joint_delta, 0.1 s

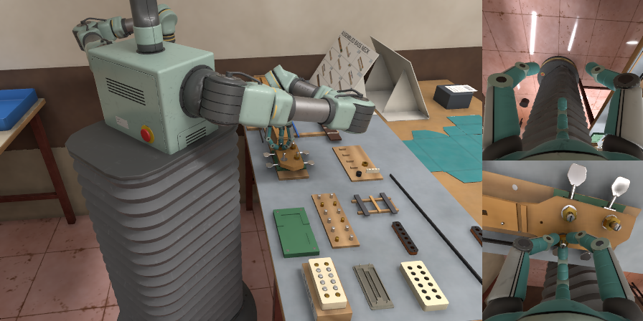R joints 71 34 -83 121 -148 120 18, 408 -131 56, 4 -4 -100, -89 -45 -2, 13, tips 0 -14 146, 13 7 146, -12 7 145. L joints 87 74 -76 122 -128 123 -4, 380 373 188, 0 -1 -100, 98 -18 1, 80, tips 0 48 147, 42 -24 146, -41 -24 146. Torso joints 371. Base. Camera -516 -736 709, 64 54 -55, 64 -77 -2

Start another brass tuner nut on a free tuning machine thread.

R480498523500474528833487t500514492i481489488m519489488 L501500500499500502499499t500500500i500500500m500500500 T499 B500500500
